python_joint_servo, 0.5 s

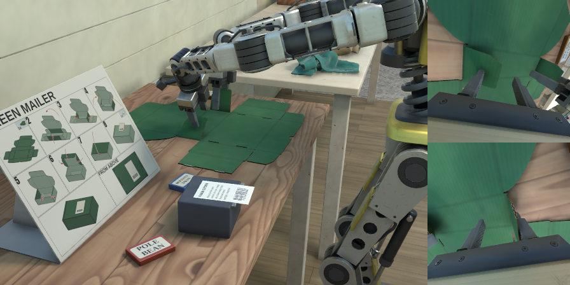R joints 71 15 -86 49 83 -72 34, 567 -104 37, 1 13 -99, 0 -99 -13, 60. L joints 73 17 -92 49 109 -61 22, 568 60 56, 0 -46 -89, 0 -89 46, 60. Torso joints 437. Base. Camera -26 1405 612, 35 -85 -40, -93 -38 0
right.servo_j([1.231, 0.257, -1.503, 0.860, 1.441, -1.259, 0.593])
right.gripper.move(0.060)
left.servo_j([1.273, 0.299, -1.612, 0.855, 1.900, -1.060, 0.392])
left.gripper.move(0.060)
torso.move(0.437)
base.move(0.000, 0.000, 0.000)

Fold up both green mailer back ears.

right.servo_j([1.200, 0.341, -1.366, 0.938, 1.562, -1.224, 0.513])
left.servo_j([1.210, 0.241, -1.578, 0.753, 1.917, -1.034, 0.315])
